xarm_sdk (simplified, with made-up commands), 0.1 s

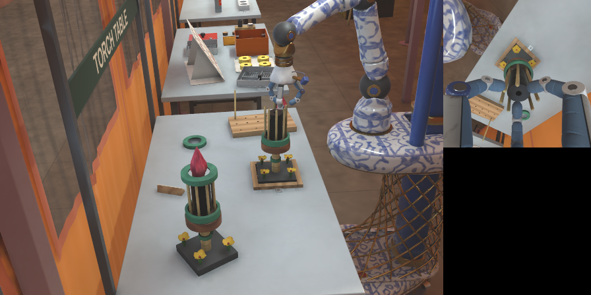R 419 149 298, 1 -1 -100, 98 19 1, 39, tips 0 -30 134, 23 13 132, -23 13 132. Base. Camera 618 1648 985, 1 -87 -49, -100 2 -6
arm.set_servo_cartesian([419.1, 148.8, 298.0, 179.4, 0.5, 100.8])
arm.set_gripper_position(231)
arm.move_thumb(0.0, -29.6, 133.8)
arm.move_index(22.9, 12.8, 132.1)
arm.move_middle(-22.5, 13.0, 132.0)
base.move(0.0, 0.0, 0.0)

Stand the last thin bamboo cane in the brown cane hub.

arm.set_servo_cartesian([426.8, 124.6, 309.7, 179.6, 0.6, 104.7])
arm.set_gripper_position(279)
arm.move_thumb(0.0, -32.6, 133.8)
arm.move_index(27.2, 15.4, 132.1)
arm.move_middle(-27.2, 15.5, 132.1)
